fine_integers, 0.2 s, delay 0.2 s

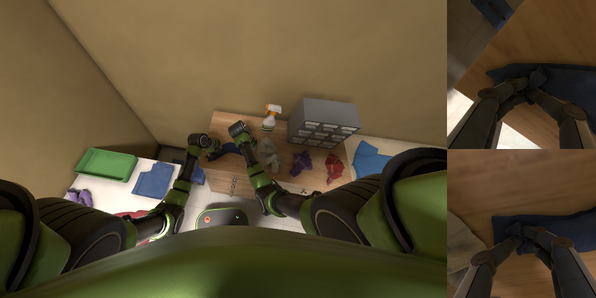R 497 -179 185, 7 -2 -100, 33 94 0, 0, tips 0 -5 146, 12 7 147, -12 8 147. L 488 22 186, 0 0 -100, 42 -91 0, 0, tips 0 14 143, 12 3 145, -12 2 144. Base. Camera 97 -5 1015, 45 -4 -89, -8 -100 0
49662,-17903,18537,5146,30271,-148,0,0,-480,14620,1151,712,14676,-1152,790,14678,48796,2185,18581,30641,6810,-16,0,0,1426,14268,1151,252,14509,-1152,250,14360,0,0,0

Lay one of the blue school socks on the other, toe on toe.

49137,-18941,18507,5147,30272,-150,4120,0,-3185,14539,1152,3073,14663,-1151,3053,14666,48354,3189,18541,30637,6806,-13,3898,0,3117,14582,1152,-2997,14677,-1152,-3086,14679,5,0,3
